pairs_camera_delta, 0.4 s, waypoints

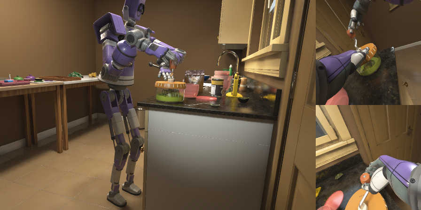R 71 -208 1015, 63 58 51, 51 18 -84, 26, tips 18 26 124, 26 66 126, 10 67 125, -10 43 56. L 32 -106 1223, -5 99 -9, -22 8 97, 30, tips 56 -104 74, 27 -143 97, 5 -153 102, -17 -145 98. Base. Camera 1099, 4 -98 -19

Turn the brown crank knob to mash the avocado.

R: position x=+0 y=-1 z=-1 rotation rx=+0.2 ry=+0.0 rz=+0.0 grip=-15 thumb thumb_x=+6 thumb_y=+41 thumb_z=-20 index index_x=-3 index_y=-14 index_z=-4 middle middle_x=-5 middle_y=-25 middle_z=-14 ring ring_x=+0 ring_y=+0 ring_z=+0 | L: position x=+0 y=+13 z=+7 rotation rx=+4.1 ry=-0.7 rz=+1.6 grip=-15 index index_x=+0 index_y=+0 index_z=+0 middle middle_x=-3 middle_y=+20 middle_z=+17 ring ring_x=+0 ring_y=+10 ring_z=+9 | base forward=+0 left=+0 turn_left=+0.0
